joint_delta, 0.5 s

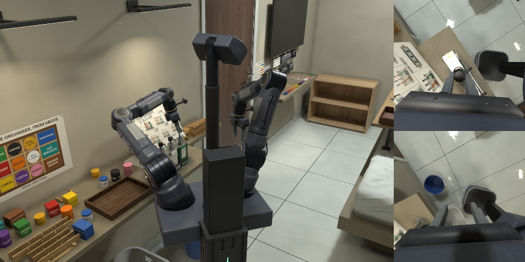R joints 8 12 5 109 -24 61 80, 401 -279 198, -1 0 -100, -94 -34 0, 55. L joints 15 61 71 74 -59 85 -37, 541 24 221, 0 -27 -96, -100 -2 1, 24. Torso joints 579. Base. Camera -1138 338 982, 88 -22 -41, -25 -97 -2

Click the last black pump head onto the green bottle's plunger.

L504499500503500497500476 B500500500
